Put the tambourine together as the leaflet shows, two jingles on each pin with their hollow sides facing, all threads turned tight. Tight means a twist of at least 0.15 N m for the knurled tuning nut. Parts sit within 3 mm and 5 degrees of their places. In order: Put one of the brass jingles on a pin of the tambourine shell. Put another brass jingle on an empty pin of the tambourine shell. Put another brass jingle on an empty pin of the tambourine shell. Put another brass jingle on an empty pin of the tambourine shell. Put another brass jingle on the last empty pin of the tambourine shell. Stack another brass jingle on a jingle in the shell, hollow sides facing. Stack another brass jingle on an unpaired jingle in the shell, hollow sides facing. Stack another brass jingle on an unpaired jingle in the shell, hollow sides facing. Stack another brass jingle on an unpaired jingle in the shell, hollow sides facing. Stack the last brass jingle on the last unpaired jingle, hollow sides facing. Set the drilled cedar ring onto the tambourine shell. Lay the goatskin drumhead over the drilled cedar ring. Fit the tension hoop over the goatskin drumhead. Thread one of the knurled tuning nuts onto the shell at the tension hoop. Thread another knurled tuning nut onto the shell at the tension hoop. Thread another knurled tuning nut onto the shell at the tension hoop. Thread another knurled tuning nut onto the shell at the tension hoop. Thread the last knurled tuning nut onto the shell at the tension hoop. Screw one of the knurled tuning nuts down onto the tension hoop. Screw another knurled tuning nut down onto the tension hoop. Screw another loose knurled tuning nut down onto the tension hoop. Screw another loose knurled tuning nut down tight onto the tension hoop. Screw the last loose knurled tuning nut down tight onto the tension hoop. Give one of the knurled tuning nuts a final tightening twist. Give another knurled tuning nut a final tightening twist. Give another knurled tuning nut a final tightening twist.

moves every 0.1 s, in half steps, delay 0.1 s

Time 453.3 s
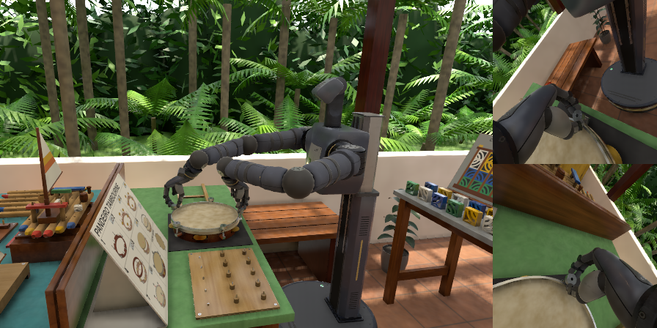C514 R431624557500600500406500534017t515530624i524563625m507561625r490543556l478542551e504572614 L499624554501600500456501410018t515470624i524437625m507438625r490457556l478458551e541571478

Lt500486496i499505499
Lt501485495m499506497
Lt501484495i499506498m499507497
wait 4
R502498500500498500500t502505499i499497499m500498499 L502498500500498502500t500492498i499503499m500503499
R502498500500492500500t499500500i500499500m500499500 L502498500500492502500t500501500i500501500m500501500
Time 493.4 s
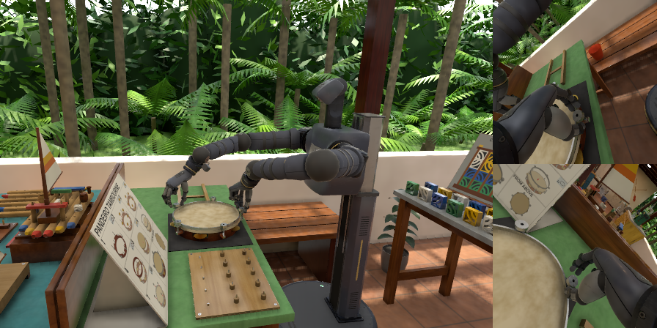C514 R433624560495600497413495451028t515525625i524569626m506568625r490540566l479539560e497575643 L500624555497600504548505413027t515474625i524432625m506432626r490460566l479461559e555554468

Rt501504499i500498499m500499499 Lt500497499i500501500m500501499
Rt501512496i499498498m500497497r500501498l500501498 Lt501487495i499502498m500502497r500499498l500500499
Rt502521491i498493496m500492495r500500497l501500497 Lt502476490i498507496m500507495r500500497l500500497
Rt502526489i498489496m500488494r500500497l501501497 Lt503474489i498512495m499511494r500500497
R500498502500502500500i498488496m499487494r500500497l501501497 L500498502500502500500i498514495m499512494r500500497l501500497
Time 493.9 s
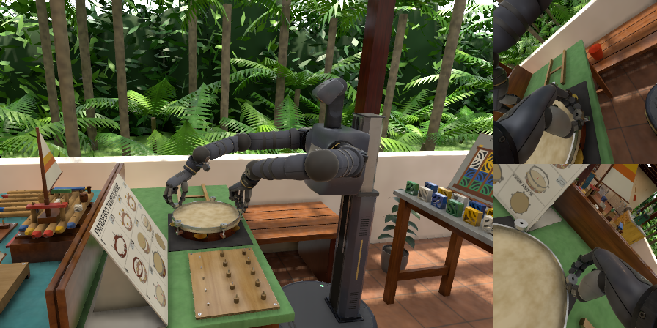C514 R433624561496600497413495451016t516533624i523563625m506564625r490540563l479539557e497575644 L500624555498600504548505413016t516467623i524435625m506437624r490460563l479461557e554554468

R500498502500512500500t501526490i498486496m499485494r500500497 L502498500502512500500t502475490i498516495m499514494r500500497
R500498500500524500500r500500497l500500498 L502496500500524500500m500513495r500500497l501499498
R500498500500536500500t502526489r500500497l500500498 L500498498500534500500r500500497l500500498
R502498500500546500500i499489496m500486494l500500498 L502498500500544500500
R502498500500550500500t505527489r500501497l500501498e504486462 L504498500500550500500i497514495r500499497l500500498
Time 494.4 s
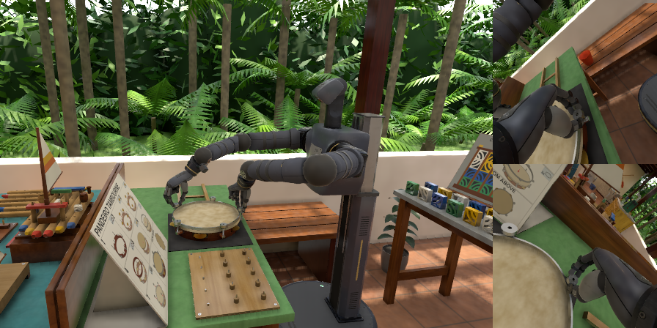C514 R433624561495600498405495470015t512532624i523560625m506564625r490540559l479540554e497574642 L500624555498600505530505405014t518467624i525437625m505438624r491460559l479460554e553558468

R500498500500548500500 L504498502500550500500
R500498500500546500500t509528488i498492497m499485493l500501498 L504498502500548500500t496475489m501510495l500499498e473512519
R500498500502546500500t511528488i498493497r499501499 L506498502500546498500t494475489m501509496r499499499
R500498500502542500500 L508496500500542498500t491475489m501508496l500499499
R500496498500534500500t515528489i498494498r500502499 L508498500500534500500
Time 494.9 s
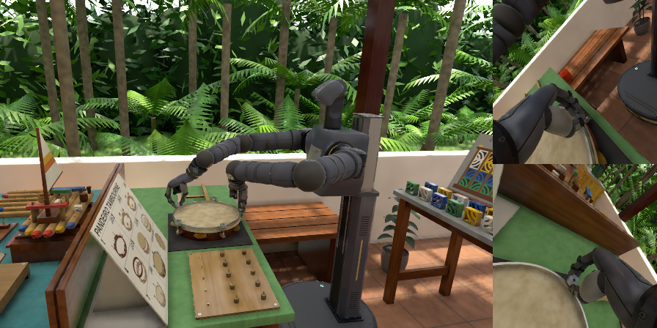C514 R433624561495600501401495514013t507532623i524557623m507563625r490541556l478541551e499573630 L500624555501600506487506401013t524466623i524436625m505441624r490459557l479459551e547563472

R500496500500520500500 L506498502498522500500t489475489i498516494r500498499l500499500
Rt518529489i498496499m499485493 L506498502
Lt487475489m501507496
Rt520530488m499484493r499500500
L506498502500502498500
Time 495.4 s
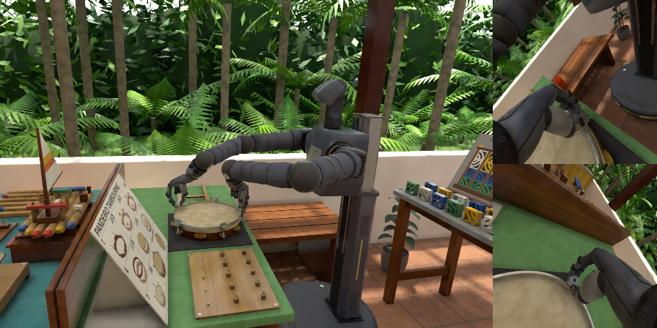C514 R433624561496600501403495525013t506532623i523557624m507564625r490543556l478541551e500573625 L500624555501600505475505403013t523467624i524436625m505441624r490457556l478458551e544565475

R502498500 L502500500500500500500t486475489i498515495
Rt521530487i499495498m498484492
R500500500 L502498500t484475489m501507497
hold
hold
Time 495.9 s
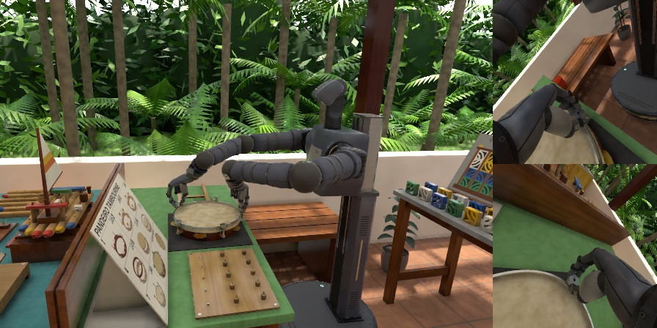C514 R433624561495600502403495525014t510532623i524558624m505564625r490543556l478541551e500573625 L500624555501600506475506403014t521467624i524436625m505440624r490457556l478458551e545565474

Rt516528489i498492497m500485493 Lt489475489i497514495
Rt509514496i499496498m500493497 Lt495488496i499507498m500504498
Rt500499500i499500500m501500500 Lt501500500i501500500m500499500
Rt500498500i500502500m500502500 Lt500502500i500498500m500498500
Rt501498500i500503500m500503500 Lt499502500i500497500m500497500
Rt501498500i500504500m500504500 Lt499503500i500496500m500496500
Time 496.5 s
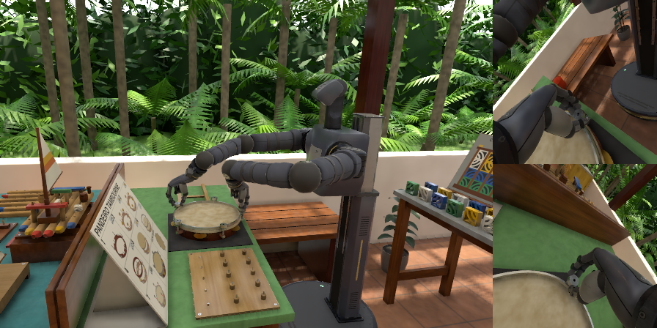C514 R433624561495600501403495525019t509529624i524560624m505566625r490543556l478541551e500573625 L500624555501600506475506403020t521470624i525434625m505438625r490457556l478458551e544565474

Rt503492500i500509501m500507500r500499502l500499501 L500500500t497508500i500493500m500491500r500502502l500501502
Rt504492500i500509501m501504500r500499504l500499503 Lt496508500i499497500m501492500r500501504l501502503
Rt504495501r501497505l501497504 Lt496505500i499499500r500503504l501502506
Rr500499506l501499505 Lt497501500r500501505
Rt501501500m501500500 Lr500500504l500500503
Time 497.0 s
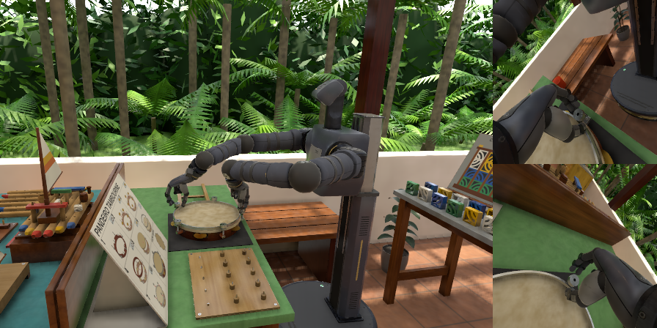C514 R433624561495600501403495526035t514521624i524570625m505571625r490540561l478539555e500573625 L500624555501600505475505403034t517478624i524429625m506429625r490460560l479460556e544565474

Rt501501500r500501503l500500503 Lr500500504l500500502
Rr500500502 Lr500500502l500500502
R500498500500492500500i499501500r500500502l500500502 L502500500500494500500r500500502
R498498500500480500500 L502498502500482498500
R498498502500462500500 L502498502500464498500r500500501
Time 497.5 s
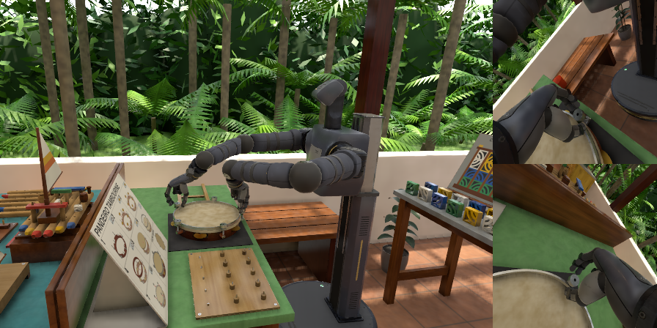C514 R433624561495600501402495521034t515522624i524571625m506571625r490541565l478539559e500573625 L500624555501600505478505403034t516478624i524429625m506429625r490459565l478461559e545565474

R498498502498442500500 L502500502500446500500
R498500502498432500500r500499500 L502500502500438500500e537470476
R500500504500430500500 L500498502500436500500
R500498502500440502500e496502548 L500498502500444500500
R498498502498456502500 L500498502500458500500
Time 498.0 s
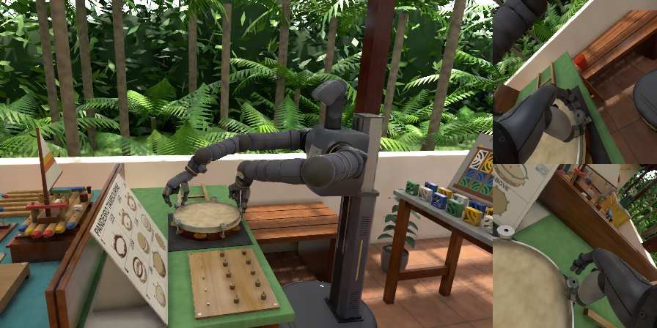C514 R433624561496600499406495466034t515522624i523571625m506571625r490540566l478539559e497575640 L500624555499600505529505405034t516478624i524429625m506429625r490459566l478460559e552559469

R498500502498474500500 L500500500500476500500
L500500500
L500500500500498500500
hold
R500498500
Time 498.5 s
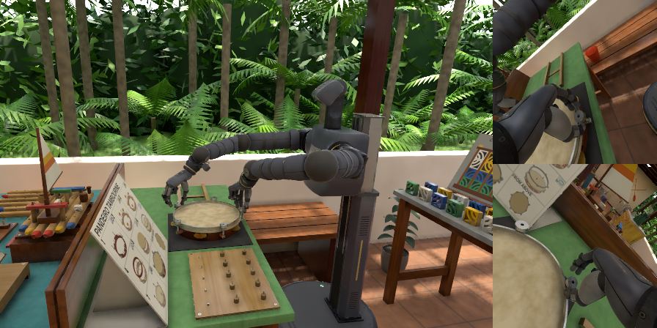C514 R433624561496600497413495451034t515522624i523571625m506571625r490540566l478539559e497575645 L500624556498600505544505410034t516478624i524429625m506429625r490459566l478460559e554555469

hold
hold
R500496500t500499500i500501500m500501500 L502496500t499501500i500498500m500499500
R500480500502500496500t500498500i500502500m500502500 L500480500496500498500t499502500m500498500
R504464500504496492500 L498464496492496496500
R518464511504478494500 L485464469494478498500e518470497
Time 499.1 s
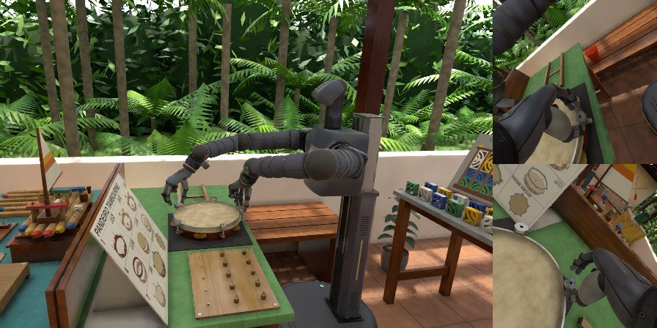C514 R433621561498600498413497451037t515521624i523573625m506573625r490540566l478539559e497574644 L500621555499600503544503410037t515479624i524427625m506427625r490459566l478460559e554554469

R535476522504458496500 L475476439496456498500t500501500e539474484
R549486532502440498500 L466486414498440498500e549486476
R558494535500430500500 L460494402500432500500e551490476
R560500537500428500500 L459498398500430500500e543496482
R560500539500426498500 L458498402498430500500
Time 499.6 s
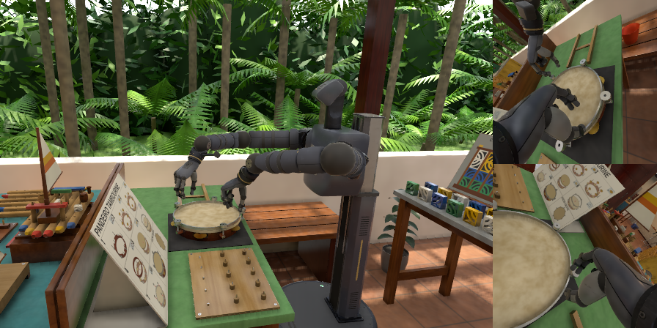C514 R444616568499600500446500416038t515520624i523573625m506573625r490540566l478539559e497574656 L492616535500600501581501441038t515480624i524427625m506427625r490459566l478460559e564549465

R560500539500426498500 L464498416498436500500
R562500537500426498500 L473500433498448500500
R562500537500426498500 L482508457498470500500e502520494
R558498537500428498500 L491516480
R549502530500436498500e500506500 L496514492500498500500
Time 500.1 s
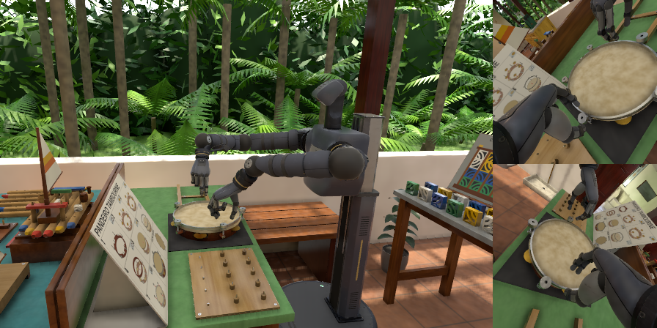C514 R461616578499600500512500401038t515520624i523573625m506573625r490540566l478539559e499580666 L484617517500600500598500482038t515480624i524427625m506427625r490459566l478460559e569551462

R537502522500446498500e498498494 L500506498
R523510515502468498500e500504496
R516516509
R508514504
R502508502
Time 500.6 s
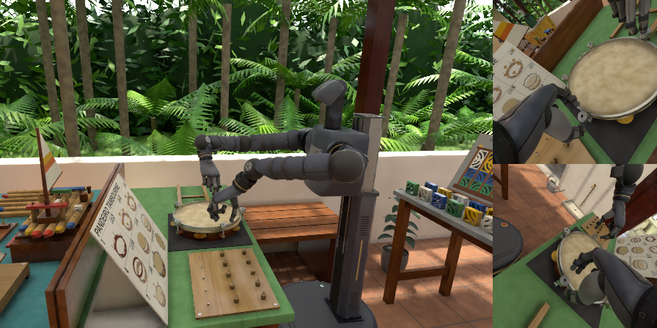C514 R468618583500600500543500410038t515520624i523573625m506573625r490540566l478539559e499582667 L484619517500600501598500483038t515480624i524427625m506427625r490459566l478460559e569552462

hold
hold
hold
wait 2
R504500502494500498500t500503500 L498510500500500506500t500498500i500501500
R508502504490500496500t501507499i500498500m500498500r500500499l501500499 L496518502501500512500t501493499i500503500m500502500r500500499l501500499
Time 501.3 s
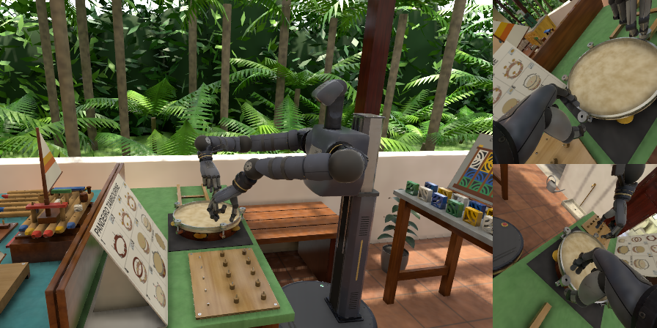C514 R468619583500600500543500410038t515520624i523573625m506573625r490540566l478539559e499582666 L484619517500600501598500483038t515480624i524427625m506427625r490459566l478460559e569552462

R504510504492500498500t500502500i501500500m500499500r500501500l501500500 L500520502t500498500i500501500m500500501r500500501l501500500
R502514500t500505499i500497500m500497500r500500499l500500499 L500518500t500494499i500503500m500503500r500500499l500500499
R500518500t500498500i500499500m500499500r500500501l500500501 L500516500t500502500i500499500m500501500r500500501l500500501
R500518500 L500510500i500499500
R500514500 Li500499500
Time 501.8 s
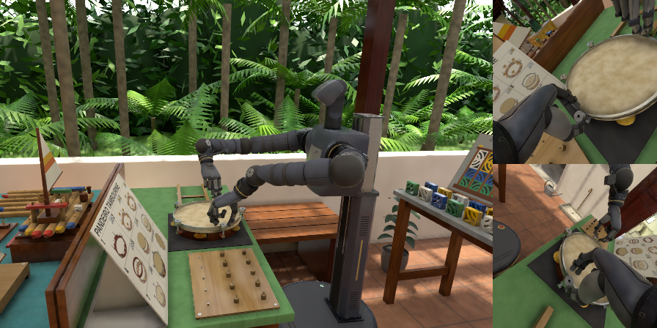C514 R470622583502600495543495410030t515526624i524571625m506571625r490540565l479539559e501585669 L483623517495600501598505483030t515474624i524430625m506429625r490460565l479460559e569555461

R500510500
R500506500 L500500500
hold
hold
hold
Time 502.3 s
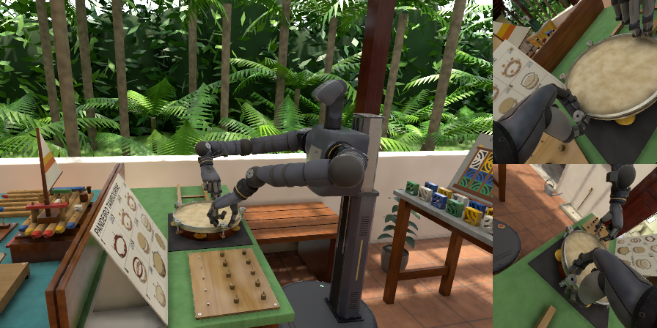C514 R469624583502600495543495410033t515523624i524571625m506571625r490540566l479539560e501587669 L483624517495600501598505483034t515477624i524429625m506429625r490460566l479460560e569556461

hold
Rt500507500i500492500m500492500 Lt500493500i500508500m500508500
Rt500510500i500489500m500489500 L502500500t500489500i500511500m500512500
Rt500510500i500488500m500489500 Lt500490500i500512500m500512500
Rt500501500i500495500m500495500 Lt500502500i500505500m500505500
Rt500505499i499498499m500498499l500500499 Lt500496499i499502499m500502499
R500500502t502517494i498494497m499494496r500500497l500500498 Lt501484495i498507497m500507496r500500497l500500498
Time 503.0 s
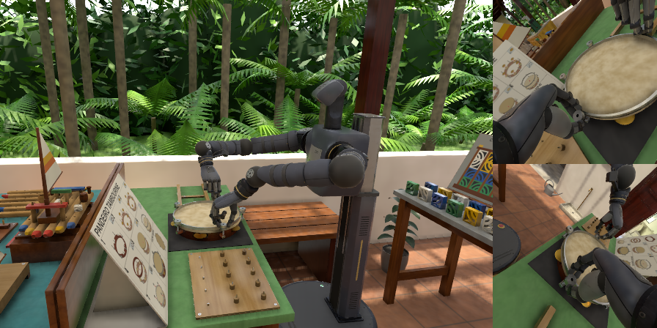C514 R470624583502600495543495410019t515528625i524562626m506562626r490540566l479539560e501587669 L484624517495600501598505483019t515472624i524438626m506439626r490460566l479460560e569556461

Rt503527490i498488495m499489494l501500497 Lt503473490i498512495m499511494
Rt503527489i498487495m499487494r500500497 Lt503471489i498514495m499512494r500500497l501500497
Rt503527489i498485495m500486494r500500497l501501497 Li497514495m500513494r500500497
Rr500500497 Lm500513494r500500497l501500498
Rr500500497l500500498 Lr500500497l500500498
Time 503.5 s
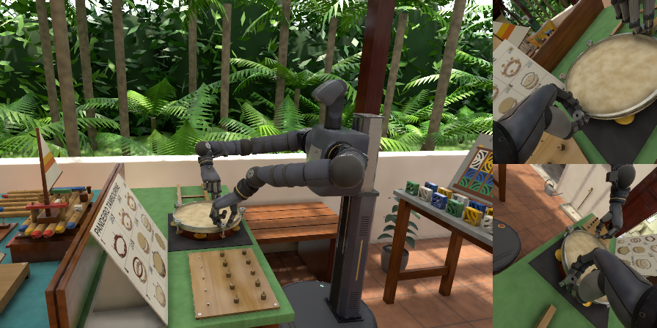C514 R469624583502600495543495410015t515532624i524562625m506561625r490540561l479540555e501587669 L484624517495600501598505483015t515469624i524439625m506440625r490460562l479460556e569556461

Rr500500497l500500498 Lr500500497l500500498
hold
Rr500501498l500501498 Lr500499497l500499498
R502498500500508500500 L500498500500508500500
R502498500500522500500 L500498500500522500500
R502498498500536500500r500501498l500501499 L502500500500536500500t503472489r499499499l500499498
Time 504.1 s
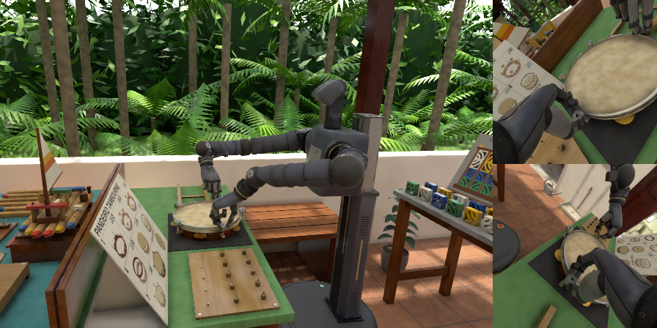C514 R469624583502600495540495409015t515531624i525561625m506561625r490541558l479541552e501587669 L484624517495600501598505480015t515469624i524439625m506440625r491459557l479459553e570556461

R502498498500548500500e512492541 L502500498500548500500
R502498498500556500500 L500500498500556500500
R502498498500558500500r499502499 L500500498500558500500i498515494r500499499e496524498
R502498498500558500500 L502500498500558500500
R502498498498556500500 L502500498500558500500
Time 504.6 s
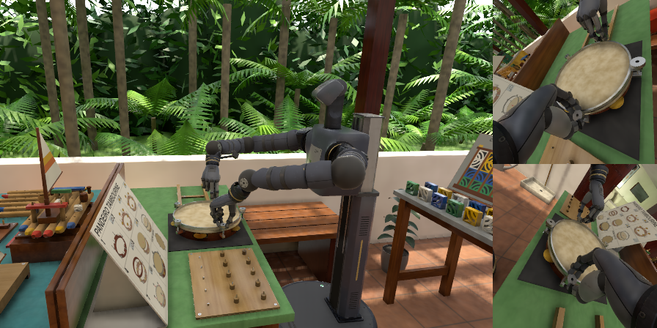C514 R470624583500600495497495400015t514531624i525561625m506561625r490542556l478542551e504585679 L484624517497600503580505440015t516469624i524439625m505440625r490458556l478459551e570558460

R502498498498552500500 L502498498500554502500
R502498498500548500500 L502498500502548502500
R500498498500536500500t506527489 L502498500502536500500
R500498498e498492498 L502498500500518500500
R500498498500504498500
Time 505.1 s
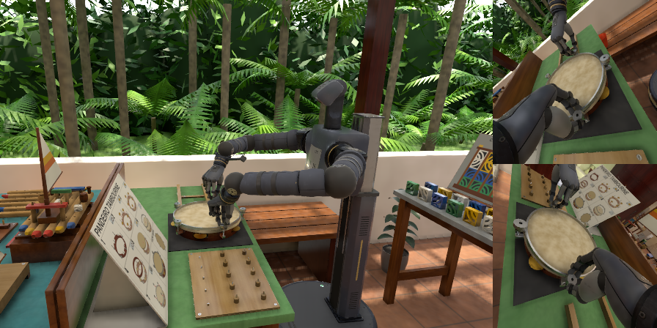C514 R470624583497600495454495412015t514531624i525560625m506561625r490543556l478542551e505583683 L484624516498600505545506411014t516469624i525439625m505440625r490457556l478459551e565564462

hold
R502498498
Rt503516495i498492497m499492497 Lt500484495i498508497m500507497
Rt500502500i500499500m500499500 Lt500499500i500501500m500501500
Rt500499500i500501500m500501500 Lt500501500i500499500m500499500
Rt501498500i500503500m500503500 Lt500502500i500498500m500498500
Rt501497500i500504500m500504500 Lt500503500i500497500m500497500
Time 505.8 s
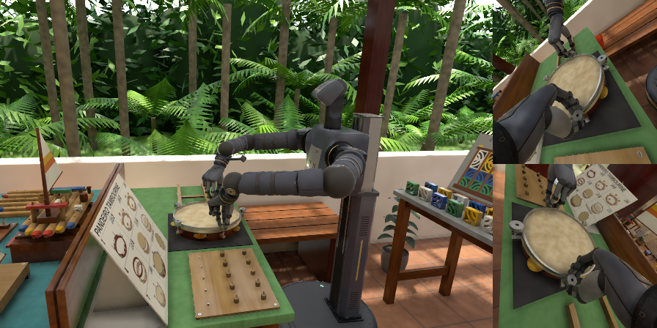C514 R470624583498600495452495412018t514529624i525561625m506562626r490543556l478542551e505582683 L484624516498600505544505410018t516471624i525438625m505438626r490457556l478459551e565564462

Rt501494500i500508500m500507500r500499502l500499501 Lt500506500i500493500m500492500r500501502l500501501
Rt501494500i500508500m500507500r500498504l501498503 Lt500506500i499492500m500490500r500501504l500501503
Rt500497500i499505500r500497505l500499503 Li499495500m501494500l500501503
Rt500499500r500499506l501499505 Lr500501506l501501505
Lr500501505
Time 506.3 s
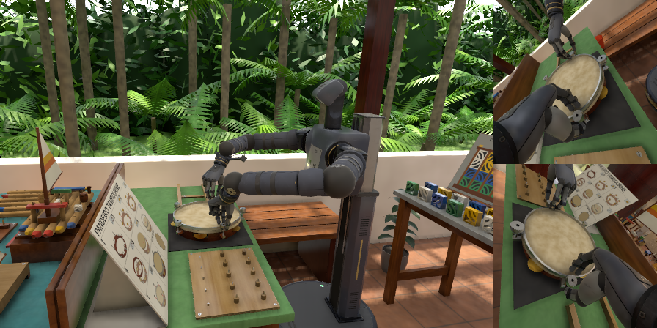C514 R470624583498600495452495412034t515522624i524571625m506571625r490541560l478540554e505582683 L484624516498600505544505410034t516477624i524429625m506428626r490459559l478460554e565564462

Rr500500504l501499504 Lr500501505l500500503
Rl500500502 Lr500500502l500500502
R500500502500494500500r500500502l500500502 L500500500500492500500t499500500r500500502l500500502
R500500502500478500500 L500500500500476500500
R500500502500460500500 L500500500500460500500
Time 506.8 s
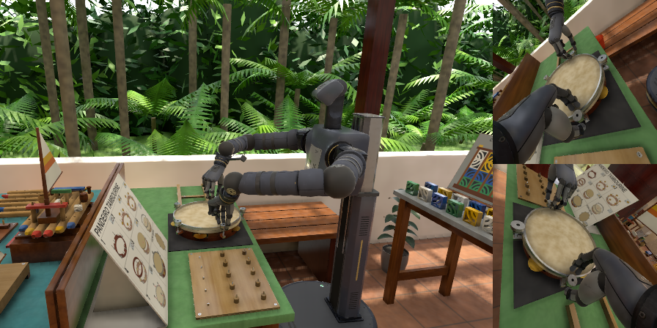C514 R470624583498600495454495411034t515522624i524571625m506571625r490540565l478539559e505583683 L484624516498600505546505411034t515478624i524429625m506428626r490460565l478460559e565563462

R500500500500448500500 L500500502500448500500e522468495
R498500500500440500500 L500500502500442500500
R498498502500438500500 L500498502500440500500
R500498502500440500500 L502500504500440500500e510484498
R500500500500442500500 L500500504500440500500e504508496
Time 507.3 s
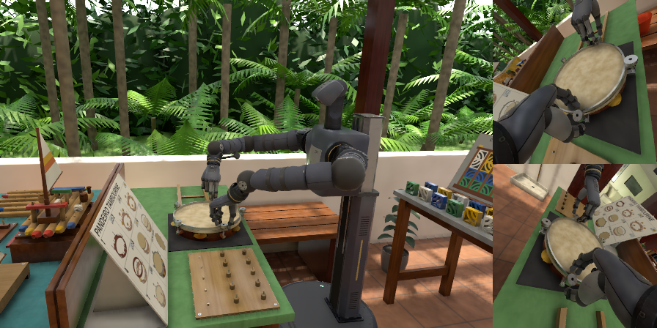C514 R470624583501600495500495400034t515522624i524571625m506571625r490540566l478539560e504585679 L484624516496600503581505442034t515478624i524429625m506428626r490460566l478460559e571557460

R498500500500446502500 L498498502500444500500e496524498
R498500500500452502500 L498498498500452500500
R500500502500466500500 L498500500500466502500
R500500502500484500500 L498498502500484502500
hold
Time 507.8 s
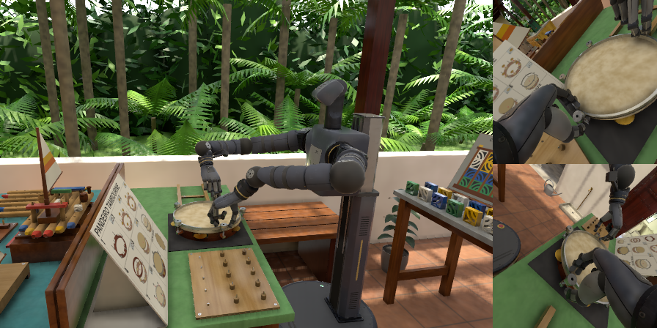C514 R470624583502600495544495410034t515522624i524571625m506571625r490540566l478539560e501585669 L484624517494600501599506484034t515478624i524429625m506428626r490460566l478460559e570559460

hold
hold
hold
R500500498t500508500i500493500m500492500 L500502498t500493500i500508500m500508500
R500500496t500512500i500488500m500488500 L502502496t500488500i500512500m500512500
Rt500512500i500488500m500488500 Lt500489500i500512500m500513500
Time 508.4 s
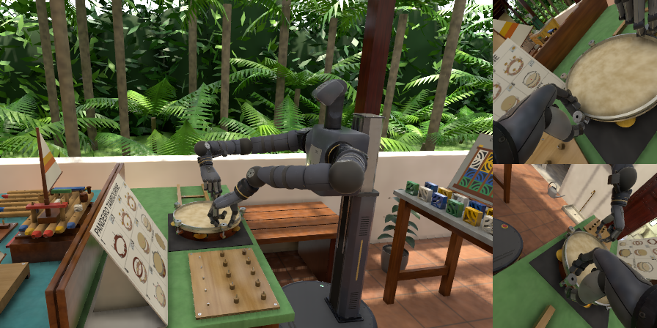C514 R470624583502600495546495411026t515526624i524567626m506567626r490540566l478539560e500585668 L484624517494600501599506486026t515474624i524434626m506433626r490460566l478460559e570559460

Rt500504500i500494500m500494500 Lt500501500i500506500m500506500
Rt501506498i499498499m500497498 Lt501495498i499504498m500503498
Rt502518494i498493497m500492495r500500497l501500498 Lt502483494i498509496m499507495r500500497l501500498
Rt503527489i498488495m499488493 Lt503472490i497513495m499511494
R500500500500502500500t503527489i498487495m499487494r500500497l501500497 L502500500500502500500t503470489i497515495m499513494r500500497l501500497
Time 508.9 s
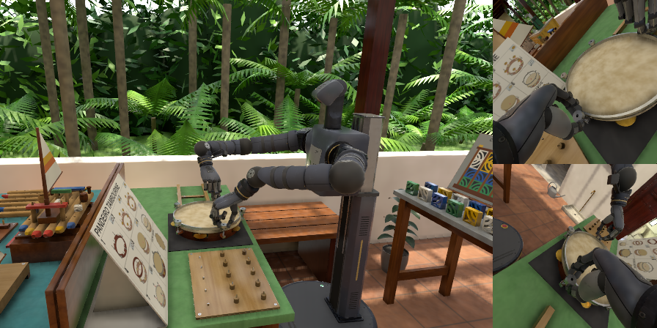C514 R470624583502600496546495411016t515530624i524561626m506562625r490540564l479539559e500585668 L484624516494600501599506486016t515471624i524439625m506440625r490460565l479460558e570560460

R500500500500514500500t502527489i497487495m499487494r500500497 L500498498500514498500i497515494r500500497
R502500498500530500500t502527489i497486495l501500497 L500498498500530498500i497516494r500500497l500500498
R502500498500546500500r500500497e512496543 L500500498500546500500r500500497l500500498
R502500498500558500500 L500500498500556500500r500500497l500500498
R500500498500562500500t505527489r500501497l500500498 L500500498500560500500
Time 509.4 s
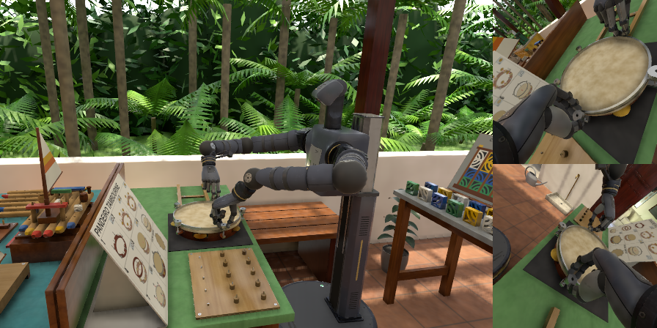C514 R470624583501600496521495402014t513532624i525561625m505561625r490540560l479539555e502585673 L484624516496600502592505460015t516469624i524439626m505440625r490460560l479460554e571559460

R500498498498562500500 L500500498500562502500t500474490r500499497l500499498
R500498496498560500500t508526489i497488495r500501497l500501498 L502500498502562502500
R500498496500556500500 L502500498500558500500i497516494m500511495l500499498
R500498498500550500500e502482510 L502498498500552500500t499475490r499499499
R500498498500544500500t510526490r499501499l500501499 L502498500500544500500
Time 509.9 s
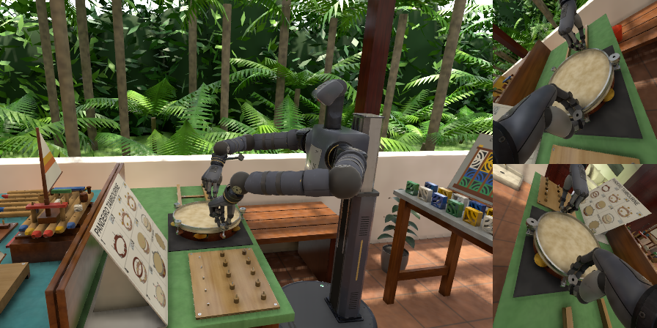C514 R470624583499600495467495406014t511532623i525560625m505561625r490541557l479540552e505583682 L484624516497600504558505418014t518469624i524439626m505441625r490459557l478459552e569563460

R500498498500526500500t511527489 L502498500500526500500
R500498500500510500500 Lt495476491r500498499l500499500
hold
Lt493476491m501509496
Rt510520494i497491497m500490496r500501500 Lt496482494i498512496m500507497
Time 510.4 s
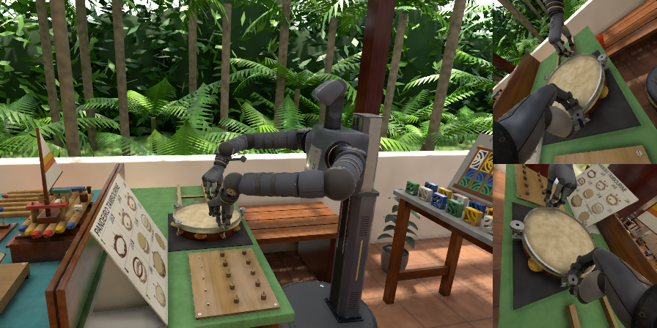C514 R470624582498600495452495412013t510532623i525559625m505561625r490542556l478541551e505581683 L484624516498600505544505410014t520469624i524438626m505442625r490457556l478458551e565565462

Rt504507499i499497499m500496499 Lt498494498i499504499m500502499
Rt500499500i500501500m500501500r500499500 Lt500501500i500499500m500499500r500501500
Rt500498500i500502500m500502500r500499500 Lt500502500i500498500m500498500
Rt501497500i500503500m500503500 Lt500503500i500497500m500497500
Rt501497500i500504500m500504500 Lt500504500i500497500m500496500
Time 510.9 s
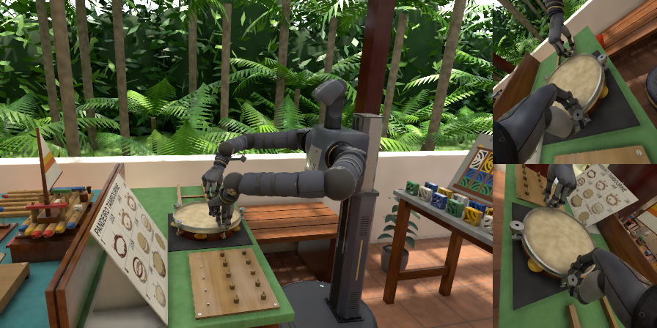C514 R470624582498600495452495412019t509529624i525562625m505564626r490542556l478541551e505581683 L484624516498600505544505410019t520471624i524435626m505440625r490458556l478458551e565565462

Rt503493500i500509500m500507500r500500503l500500503 Lt497507500i500492499m501489500r500501504l500500502
Rt504495500i499508500m501506499r500499504l500499503 Lt496505500i500494499m501488499l501502505
Rt504497501m501504500r500499507l501498506 Lt496503500m501493500r500501507l501503504
Lm501499500r500501505l501502504
Rr500500504l501499504 Lr500501505l500500503
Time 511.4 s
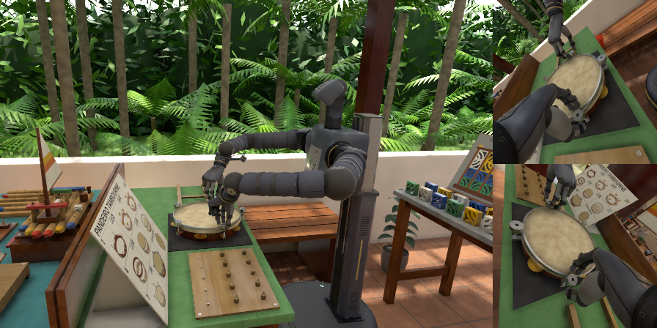C514 R470624582498600495452495412034t513523624i524571625m506571625r490540562l479539556e505581683 L484624516498600505544505410035t516477624i524428625m506427625r490459562l479461556e565565462

Rt501500500r500500502l500500502 L500500500t499500500i500501500r500500502l500500503
R500500500500498500500r500500502 L500500500500498500500r500500502
R500500500500486500500l500500501 L500500500500486500500
R500500500500470500500 L500500500500470500500
R500500500500452500500 L500500502500454500500e526478491
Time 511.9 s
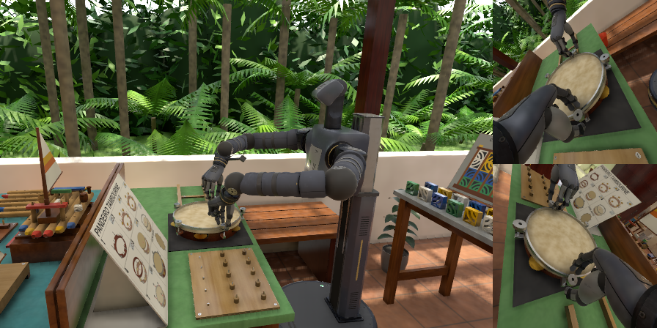C514 R470624583498600496459495409034t515523624i524571625m506572626r490540566l478539560e505581683 L484624516498600505551505414034t515478624i524429625m506428625r490460566l479461559e566565461

R500500502500440500500 L500500502500440500500
R500498502500436500500 L500500502500436500500e522466495
R500498500500436500500 L502500502500438500500e512480499
R498500500498440500500 L500498502500440500500e508504496
R498502500498450500500 L500500502500448500500
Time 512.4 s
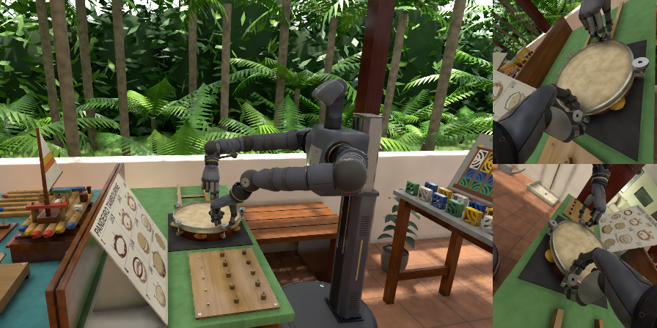C514 R470624583501600495513495401034t515523624i524571625m506572626r490540566l478539560e503583677 L484624516496600502588505453034t515478624i524429625m506428625r490460566l479461559e571558460

R498500500500460500500 L498500500500460502500
R500500502500478502500 L498498500500478502500
R500498502500492502500 L500498500500492500500
hold
hold
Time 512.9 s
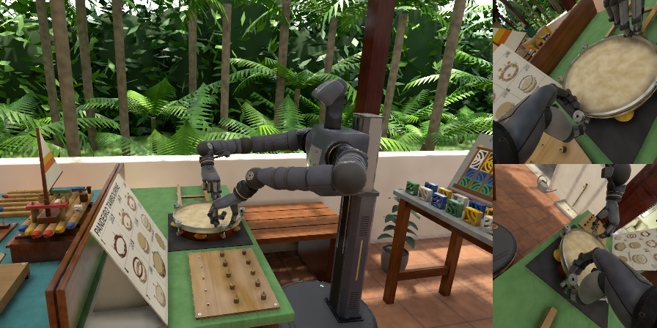C514 R470624583502600495537494407034t515523624i524571625m506572626r490540566l478539560e501585671 L484624516495600501597505476034t515478624i524429625m506428625r490460566l479461559e571560460

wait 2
R500500498t500504500i500498501m500496500 Lt500497500i500503500m500503500
R498502498t500512500i500490501m500488500 L502498500t500489500i500511500m500511500
R498502498t500512500i500488500m500487500 Lt500489500i500511500m500511500
Rt500504499i500495499m500498499 Lt500490500i500510500m500511500
Rt501508497i499498498m500499498r500500499l500500499 Lt500495498i499499499m500499499r500500499
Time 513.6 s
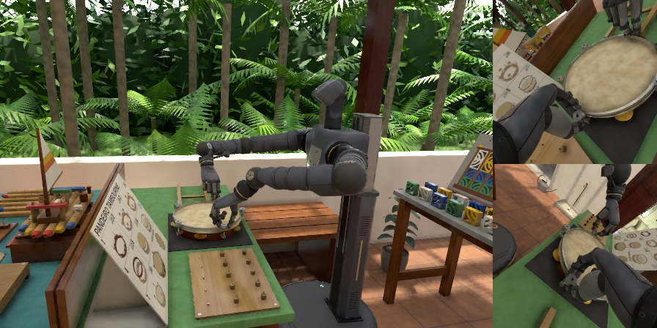C514 R469624582502600495537495407018t514529625i524563626m506562626r490540566l478539560e501585670 L484624516495600501597505476018t515471625i524438626m506438626r490460566l479461559e571560460

R500500500t502520493i498493497m500494496r500500497l501500497 Lt501484494i498504497m500503496r500500497l500500498
Rt504528489i498488496m500488495 Lt503474489i498509495m499508494l501500497
R500498498500502500500i498487496r500500497l501501497 L498500500500502500500t503474490i498510496m499510495r500500497
R502498498500514500500t503527489i498485495m499488495r500500497l501501497 L500498502500514500500t503474490i498513496m499513495r500500497l501499498
R502498500500528500500 L500498502500528500500r500500497l501500498
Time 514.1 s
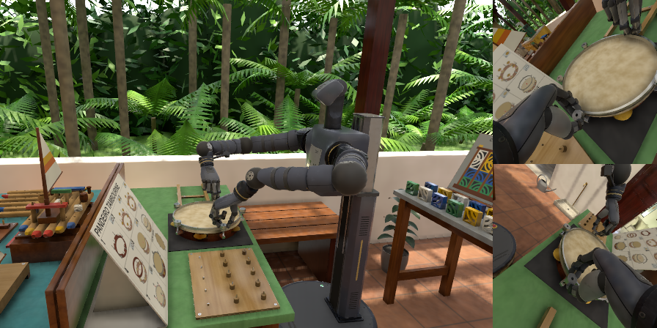C514 R469624582502600495535495406015t515532624i524563625m507561624r490540562l479539556e501585670 L484624516495600501596505474016t515468624i523438624m506437624r490460563l479461556e571560460

R502498500500542500500r500500497l500500498 L500498502500540500500r500500497l500500498
R500498500500552500500t505527489i497487496l500500498e510486539 L502498500500550500500r500500497l500500498
R500498498500554500500t507527489r500501497l500500498 L500500500502556500500
R500498498500554500500 L500500500502556500500t498474489r500499498l500499498
R500498498498554500500t512528489i498490496m500486494r500501498l500501499 L502498500500554500500i498514495m501509496
